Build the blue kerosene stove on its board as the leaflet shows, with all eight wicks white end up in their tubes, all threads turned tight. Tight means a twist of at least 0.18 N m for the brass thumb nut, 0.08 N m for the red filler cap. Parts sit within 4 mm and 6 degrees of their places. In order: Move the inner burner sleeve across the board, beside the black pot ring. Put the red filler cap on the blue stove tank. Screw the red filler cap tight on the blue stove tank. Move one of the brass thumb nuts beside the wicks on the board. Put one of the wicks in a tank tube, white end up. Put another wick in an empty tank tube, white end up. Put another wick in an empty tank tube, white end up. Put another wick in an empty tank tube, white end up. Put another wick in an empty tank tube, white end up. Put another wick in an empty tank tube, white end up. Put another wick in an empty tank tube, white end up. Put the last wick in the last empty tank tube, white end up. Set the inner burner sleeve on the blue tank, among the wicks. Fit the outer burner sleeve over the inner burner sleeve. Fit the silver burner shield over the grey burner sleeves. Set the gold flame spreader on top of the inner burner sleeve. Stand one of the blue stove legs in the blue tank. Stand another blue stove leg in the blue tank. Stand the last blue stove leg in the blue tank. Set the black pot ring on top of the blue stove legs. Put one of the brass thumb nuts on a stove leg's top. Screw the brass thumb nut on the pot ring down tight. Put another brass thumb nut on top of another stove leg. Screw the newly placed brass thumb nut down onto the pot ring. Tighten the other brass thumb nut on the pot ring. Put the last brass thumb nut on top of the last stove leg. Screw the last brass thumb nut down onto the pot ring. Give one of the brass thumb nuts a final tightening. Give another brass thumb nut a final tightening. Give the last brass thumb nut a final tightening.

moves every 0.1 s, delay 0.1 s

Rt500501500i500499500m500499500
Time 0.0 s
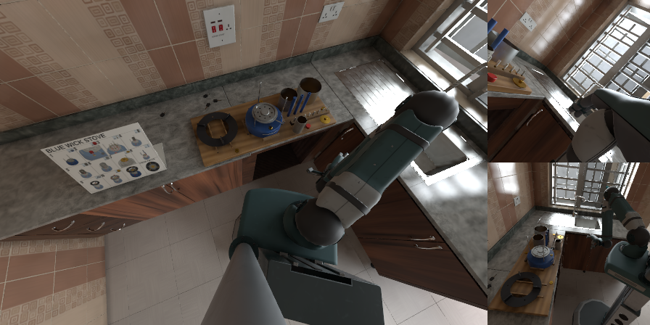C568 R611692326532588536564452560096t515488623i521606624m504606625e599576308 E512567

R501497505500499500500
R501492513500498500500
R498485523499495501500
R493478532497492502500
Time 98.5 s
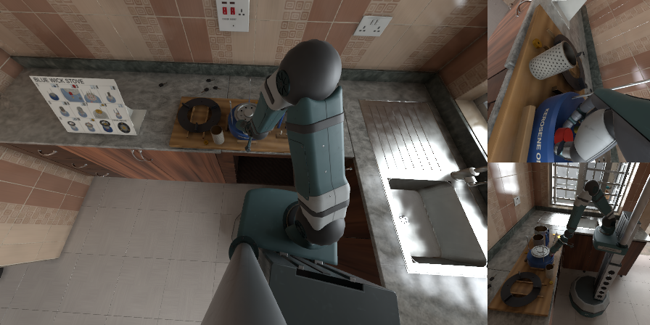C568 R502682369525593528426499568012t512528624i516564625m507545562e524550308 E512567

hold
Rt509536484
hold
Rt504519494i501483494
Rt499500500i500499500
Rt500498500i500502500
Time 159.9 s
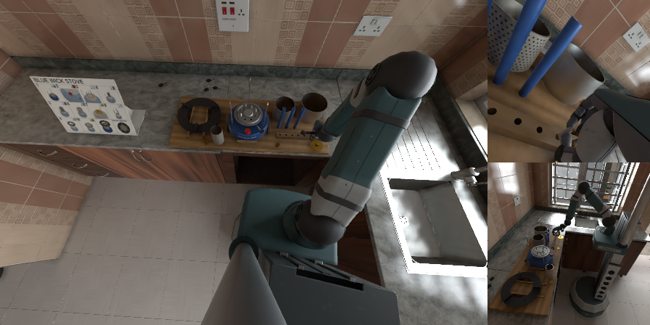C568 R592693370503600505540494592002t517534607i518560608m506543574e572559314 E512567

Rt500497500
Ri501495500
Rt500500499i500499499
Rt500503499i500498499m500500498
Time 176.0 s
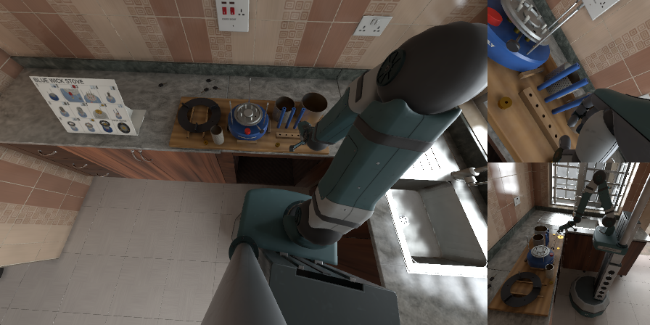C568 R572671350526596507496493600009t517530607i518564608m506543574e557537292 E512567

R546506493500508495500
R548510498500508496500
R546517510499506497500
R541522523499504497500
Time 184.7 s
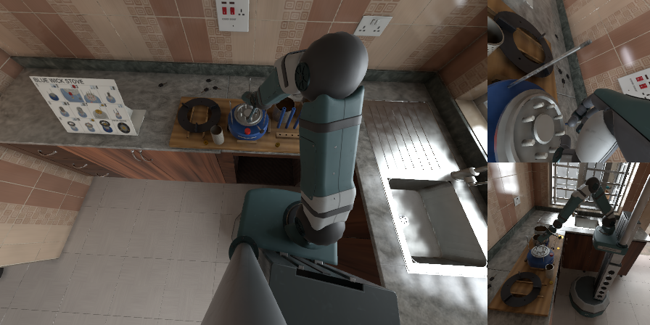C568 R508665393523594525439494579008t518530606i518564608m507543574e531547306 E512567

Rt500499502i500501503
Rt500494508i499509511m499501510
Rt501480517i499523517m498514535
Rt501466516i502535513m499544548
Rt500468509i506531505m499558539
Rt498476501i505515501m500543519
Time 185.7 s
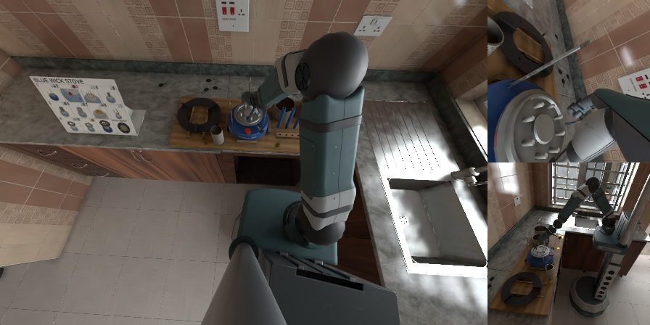C568 R508665393523594525439494579096t516488623i524604625m506604625e531547306 E512567

R498496500t499514502i500488501m500488500
R495488500499500501500i500486501m500488500
R487481497498501503500i500494500m500488500
R478479491496501505500i500497500
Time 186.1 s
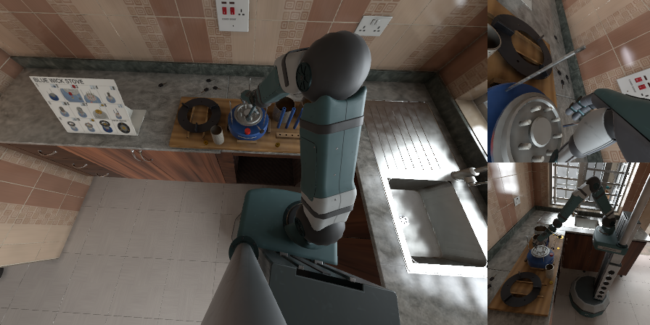C568 R506662392522594524439494579080t515499624i524593626m506595625e531546304 E512567

R471481486495501506500t501496501i499500500m500499500
R468484484495502506500t500511499i500488501m500488500
R467490484495502506500t500499498i500498500m500499500
R468496483494502506500m500501500
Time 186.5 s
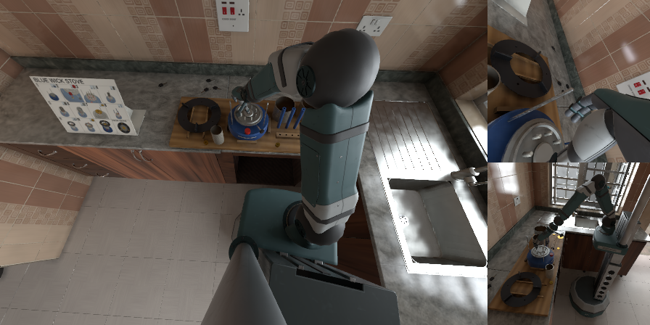C568 R494654387515597517441495581067t515505626i524588626m506587626e529542298 E512567

R468502483494502505500t500495498
R467507483495501505500
R467513483495501505500
R467519483494502505500
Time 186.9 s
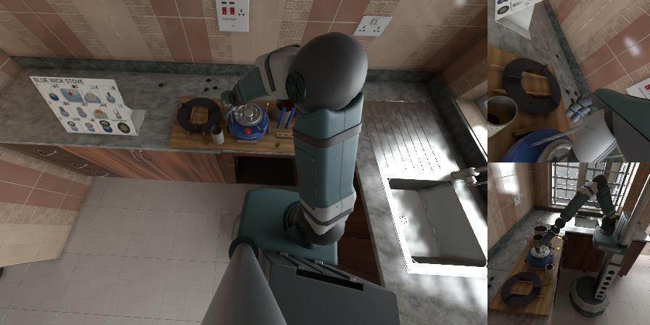C568 R481656380508599510443496582074t515502624i524591626m507591625e525542297 E512567

R468523482494502505500
R470525481495501504500
R476524481496501503500
R486520484498500502500
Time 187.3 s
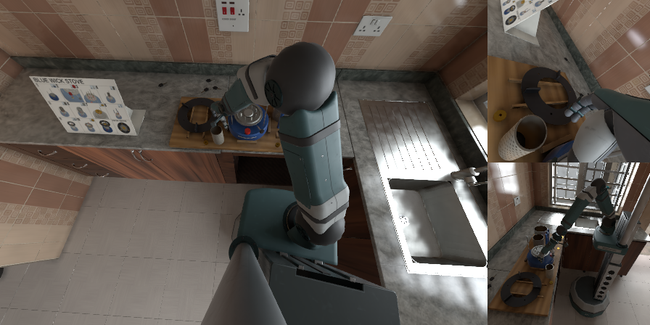C568 R467667371501600501446500584074t515502624i524591626m507591625e516547300 E512567

R494513489
R497505495500500501500
hold
hold
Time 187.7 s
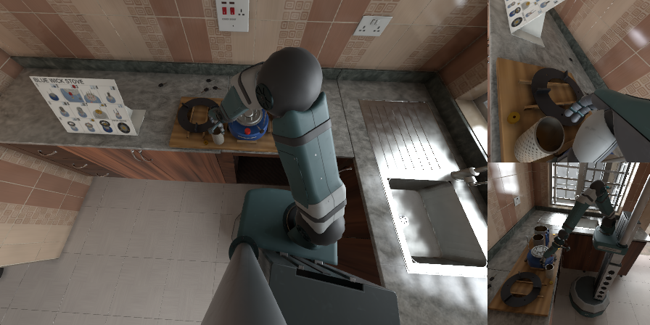C568 R465670369500600500445500584074t515502624i524591626m507591625e514549301 E512567

hold
R498505499
R497511498500499500500
R495516498
R494518499500499500500
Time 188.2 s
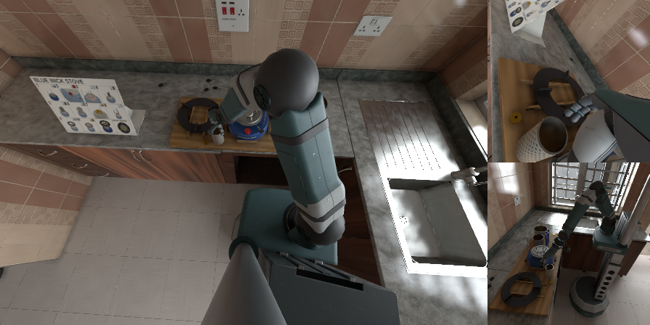C568 R465672368500600500445500583074t515502624i524591626m507591625e513550302 E512567

R495517499500499500500
R496513499
R498506499
hold
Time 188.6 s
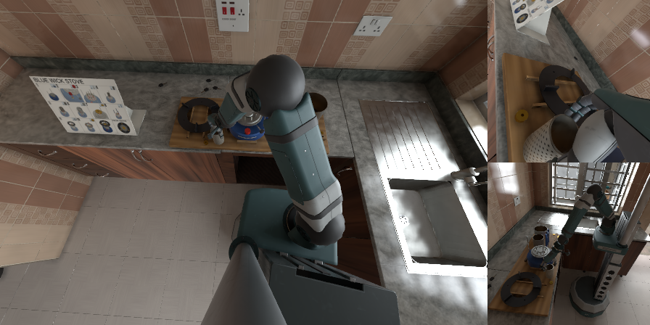C568 R463679368500600500444500583074t515502624i524591626m507591625e510554305 E512567

hold
R500500500t500508501i500496500m500495500
hold
Rt500507500i500496500m500495500
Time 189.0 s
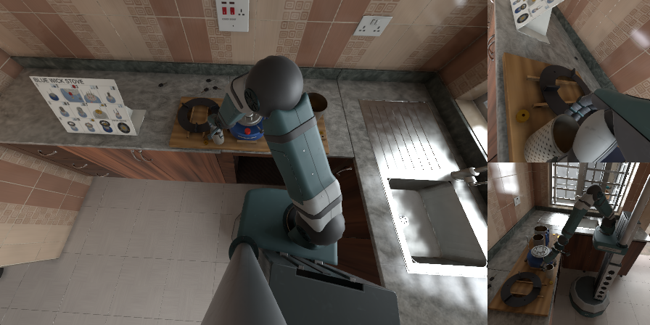C568 R462680368500600500444500583069t515505624i524589626m506589625e510554305 E512567

Rt500504500i500496500m500495500
Rt500503500i500496500m500495500
Rt500504500i500496500m500495500
Ri500496500m500495500
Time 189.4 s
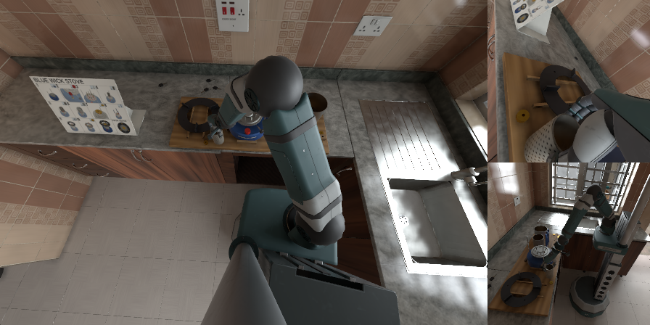C568 R462680368500600500444500583056t515511625i524583626m506582626e510554305 E512567

Rt500499500i500495500m500498500
Rt500498500i500495500m500500499
Rt500504500i500499500m500498500
Rt501511499i500499500m500496499
Rt501517498i499497499m500494499
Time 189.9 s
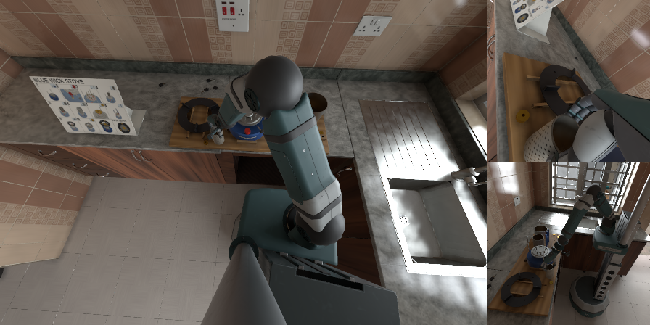C568 R462680368500600500444500583056t515509625i524580626m506581625e510554305 E512567

R502496499t501514499m500494499
R506489498t500514498i499493499m500492498
R513479496500501500500t500513499
R520470494500503500500
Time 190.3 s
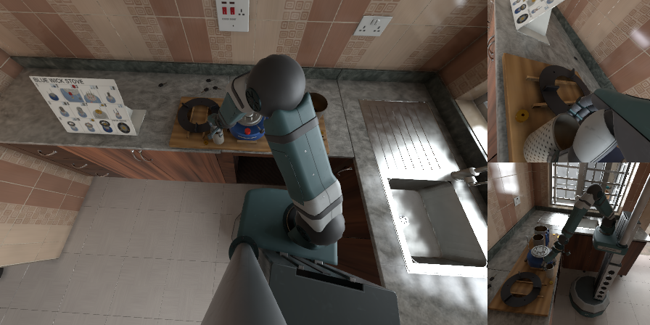C568 R463678367500600500444500583053t515513624i523582625m506581625e511553304 E512567

R526464493500504500500m500492499
R530461492500504500500
R531458491500504500500
R532457491499505500500
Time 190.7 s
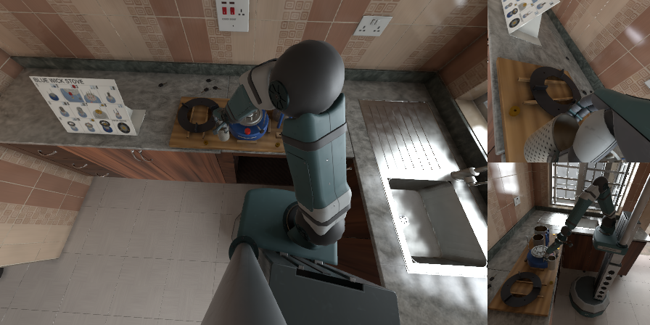C568 R473664364500600501448499585053t515512624i524581625m506580625e520542295 E512567

R533460498499506499500
R534463509499507499500
R533472523499509499500
R530482536500509500500
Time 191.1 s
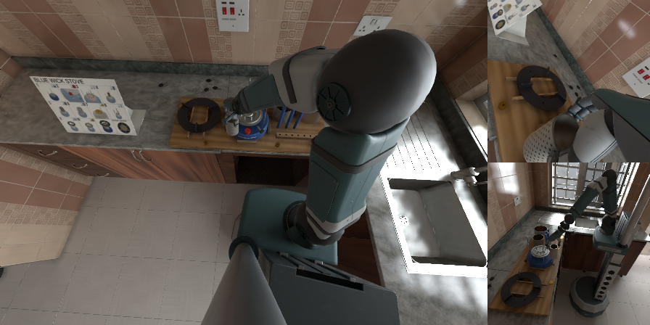C568 R486647364500600500456500590053t515512624i524581625m506580625e531534282 E512567

R526491545500509500500
R525496549500508500500
R523501547500507500500
R522506542501506500500
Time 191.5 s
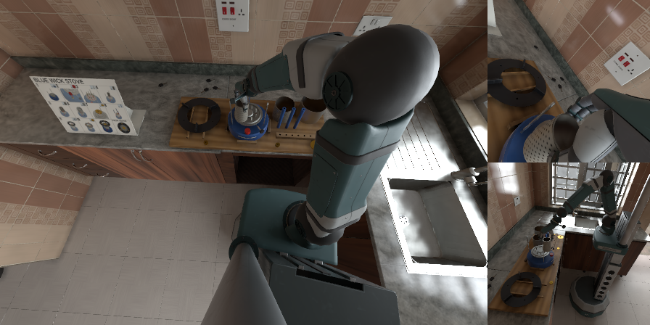C568 R497642380500600499468500595053t515512624i524581625m506580625e533536288 E512567

R517511531501505500500
R511515517
R505513506
hold
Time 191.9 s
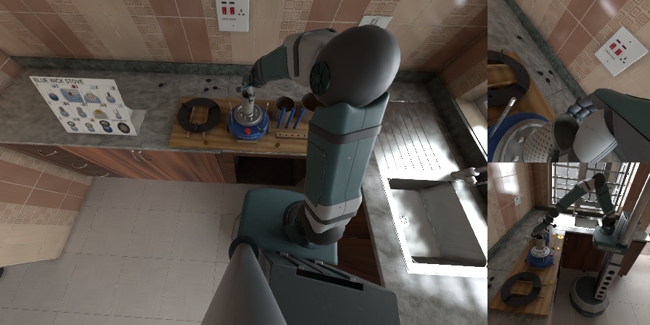C568 R504647393500600500474500597053t515512624i524581625m506580625e533541298 E512567

R501501500
hold
hold
R502504500
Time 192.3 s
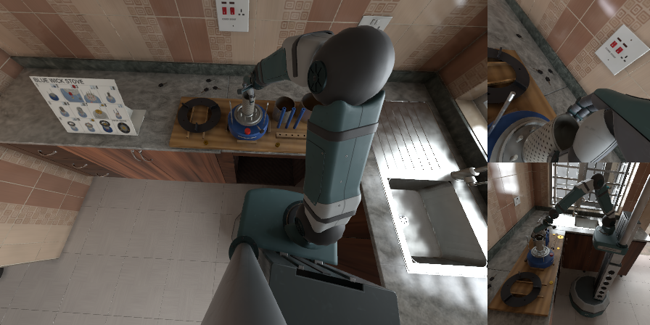C568 R504648394500600500474500597053t515512624i524581625m506580625e533541299 E512567

R503509500500501500500
R503511500
R501511500
R500510500
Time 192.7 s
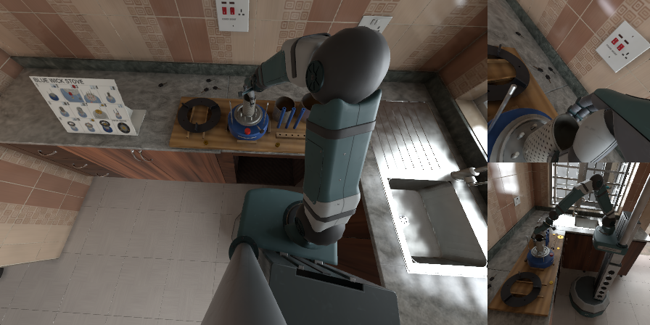C568 R505651394500600500475500597053t515512624i524581625m506580625e533542300 E512567

R500509500
R500506500
hold
hold
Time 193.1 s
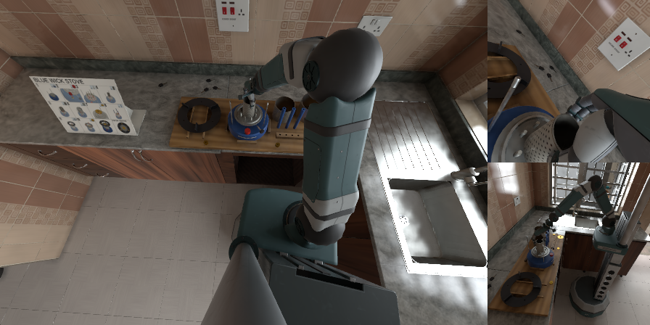C568 R505655394500600500475500597053t515512624i524581625m506580625e532544302 E512567

Rt500511499i500495500m500494499
Rt500504500i500498500m500498500
Rt500499500i500501500m500501500
Rt500497500i500503500m500503500
Rt500495500i500505500m500505500
Rt500491500i500509500m500510500
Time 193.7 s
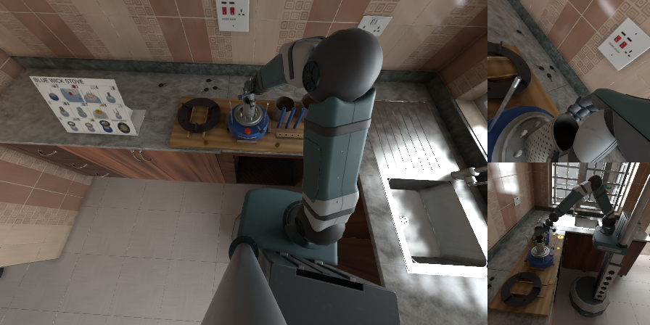C568 R505655394500600500475500597059t515509625i524584625m506583625e532544302 E512567

Rt500493500i500507500m500508500
Rt500496500i500504500m500505500
R501499500m500501500
R507496502500501500500
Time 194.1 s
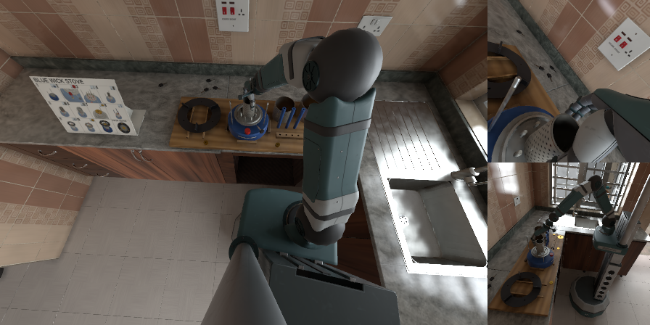C568 R505655394500600500475500597073t515503625i524590625m506591626e532544302 E512567

R514492505500503500500t500501500
R522487508500505500500
R527483509500505500500
R525485508500505500500
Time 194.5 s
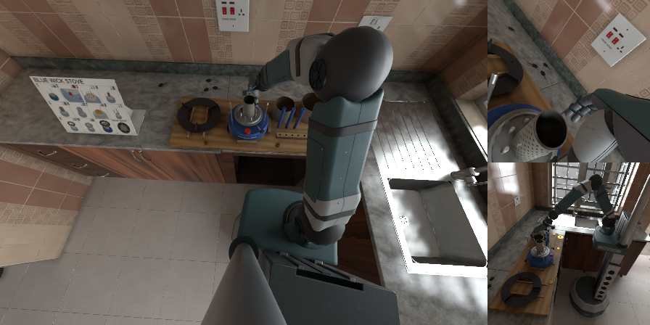C568 R513650396500600500481500598072t515503625i524590625m506591626e536542301 E512567

R519489506500504500500
R510495504
R504498502
hold
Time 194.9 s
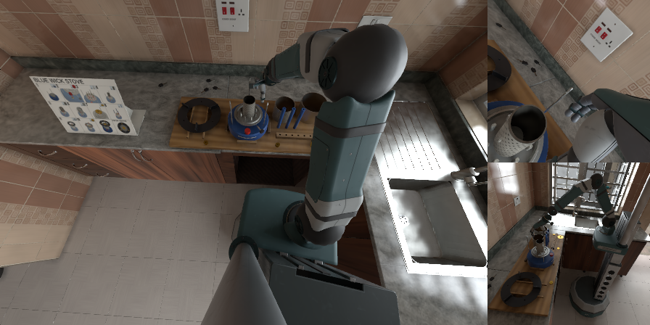C568 R518647398500600500484500599072t515503625i524590625m506591626e537542300 E512567

hold
R508504504498501499500t500505500i500494500m500494500
R516508510495503499500t500511500i500488500m500488500
R526515517492506499500t500511500i500488500m500488500
R535519523490507499500t500511500i500488500m500488500
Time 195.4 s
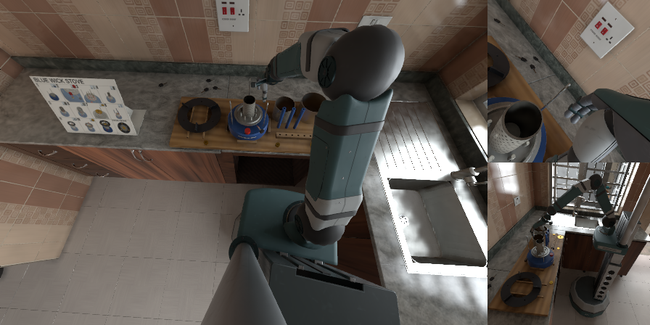C568 R521648400501600497486503599063t515507625i524585625m506585626e538543303 E512567

R541522526489508499500t500510500i500488500m500487500
R545523528488508499500t500509500i500488500m500487500
R546523528488508499500t500510500i500489500m500492500
R546523528488508500500t500510500i500495500m500494500
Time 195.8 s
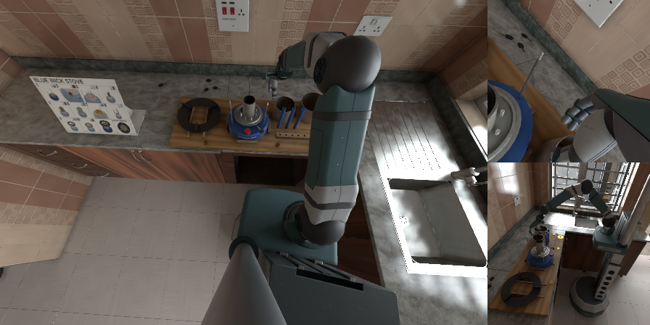C568 R537657409500598480497520598035t515520625i524570625m506569626e543554316 E512567

R543524525490507500500t500501499m500497499
R538523521492506500500t500505498i499496499m500495498
R528520515495505500500t500502499i500499499m500499499
R518515509498503500500t501507499i500497499m500497499
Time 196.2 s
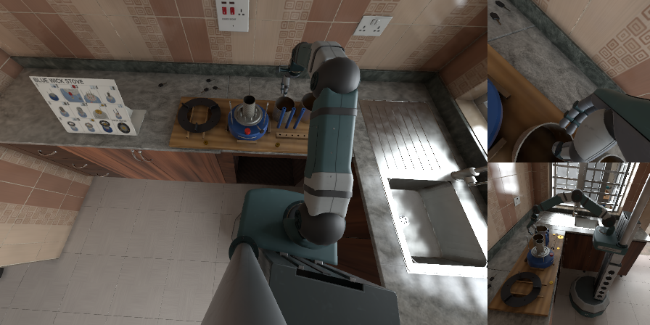C568 R554667419497594465507535593022t515527624i524564625m506563625e551573329 E512567

R509508504t501510498i500496499m500496499
Rt501511498i499495499m500495499
Rt499498501i500502501m500503501
R500500500500500500500
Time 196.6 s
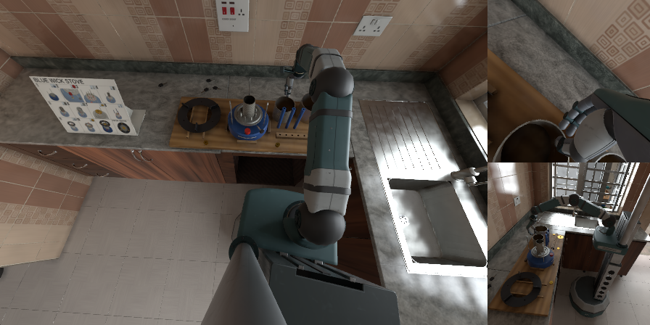C568 R559671421496593463510537592007t516537622i523559624m506559624e553579332 E512567

R500500500
hold
R500500500
R498504502
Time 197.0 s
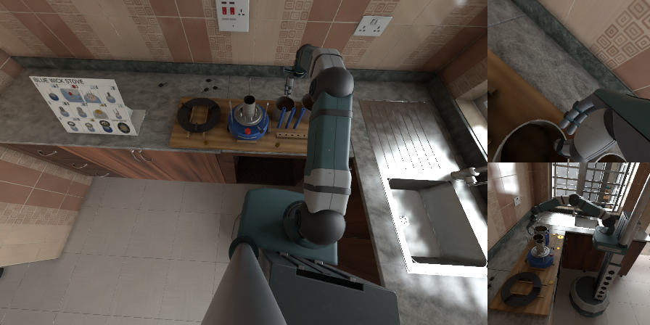C568 R559671421496593463510537592017t515531624i524563625m506564625e553579332 E512567

R496508505500499500500
R495513506
R496516505
R497515503
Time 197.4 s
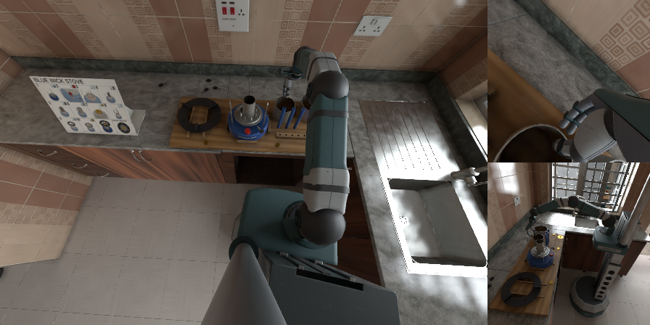C568 R558675423496593463509537592017t515531624i524563625m506564625e553583333 E512567

R499512501
R500507500
hold
hold
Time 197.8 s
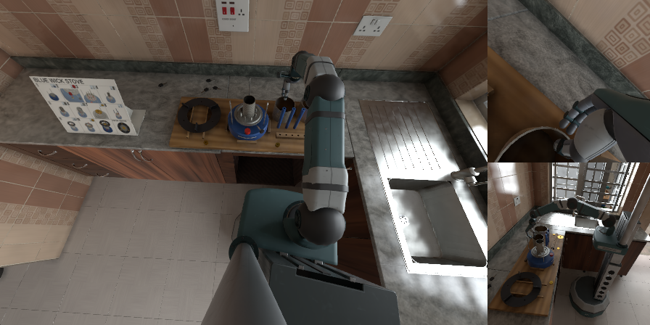C568 R557679424496593463509537592017t515531624i524563625m506564625e553586334 E512567

hold
Rt500504500i500495500m500496500
hold
Ri500495500m500496500
Rt500503500i500495500m500496500
Rt500503500i500495500m500496500
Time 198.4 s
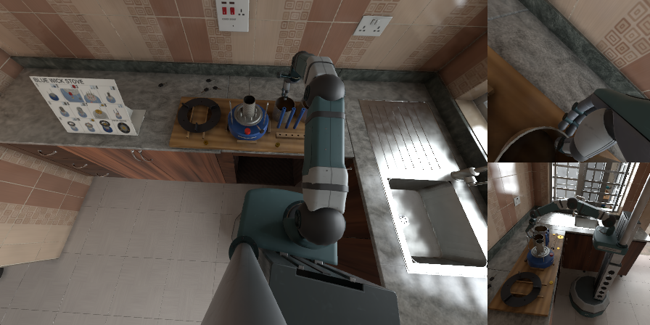C568 R557679424496593463509537592010t515534624i524558625m506560625e553586334 E512567

Ri500495500m500496500
Rt500503500i500495499m500495500
Rt500503500i500496499m500495500
Rt500503500i499500500m500495500
